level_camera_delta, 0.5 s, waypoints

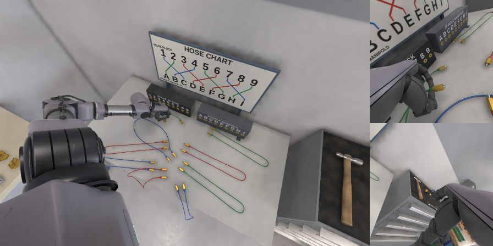R 364 600 -222, 50 86 9, 67 -44 59, 96, tips 15 -12 123, 26 105 124, 5 106 125, -16 106 122, -40 102 103. L -129 834 469, 5 98 -21, -80 -9 -60, 0, tips 15 -35 108, 22 -55 109, 5 -45 63, -12 -43 56, -28 -40 51. Base. Head 62 62. Camera 896, 0 88 47, 100 0 0

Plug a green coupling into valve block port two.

R500500500t500500500i500500500m500500500r500500500l500500500 L459486505460430515499t502494497i500506497m500500499r500500499l500500500
